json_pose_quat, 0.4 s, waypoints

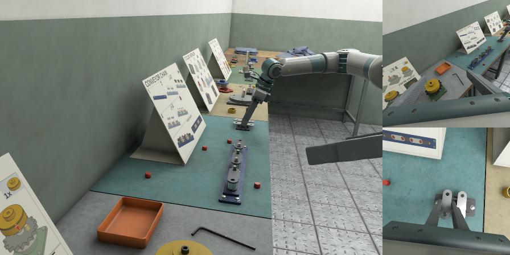R 541 -538 27, 34 0 -94, 0 -100 0, 29. L 384 432 305, 77 -46 -44, -56 -82 -12, 128. Base. Camera 512 939 488, 17 -93 -32, -98 -19 6
{"right": {"position": [0.541, -0.538, 0.027], "rotation": [0.002, 0.985, -0.001, 0.173], "gripper": 0.029}, "left": {"position": [0.384, 0.432, 0.305], "rotation": [0.104, 0.801, -0.282, 0.517], "gripper": 0.128}, "base": [0.000, 0.000, 0.000]}

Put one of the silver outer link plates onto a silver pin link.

{"right": {"position": [0.541, -0.528, 0.073], "rotation": [-0.008, 0.984, 0.052, 0.171], "gripper": 0.019}}
